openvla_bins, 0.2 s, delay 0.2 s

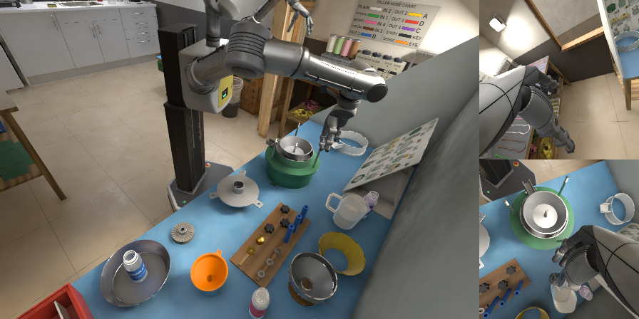R 293 -42 763, -23 97 7, 17 -3 98, 21, tips 15 32 135, 26 69 136, 6 69 135, -11 44 71. L 358 -775 1360, -7 76 64, -95 -24 18, 104, tips 9 10 133, 25 -112 135, 7 -113 135, -11 -113 131. Base. Camera 1464, 7 -76 -65

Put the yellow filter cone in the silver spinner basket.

128 158 106 134 113 114 52 128 128 128 128 128 128 128 128 128 128 128 128 128 128 128 128 128 128 255 128 128 128 128 128 128 128 128 128 128 128 128 128 128 128
